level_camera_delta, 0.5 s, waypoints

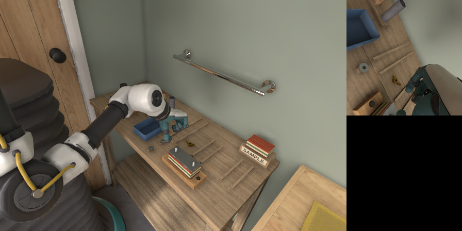R 23 468 514, 24 95 -18, 47 5 88, 19, tips 17 23 107, 17 70 108, 6 44 74, -10 40 66, -21 39 59. Base. Camera 572, 2 59 81, 100 -4 0

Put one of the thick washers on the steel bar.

R462560575515437531499t500501500i500500500m500499500r500500500l500500501 B500500500
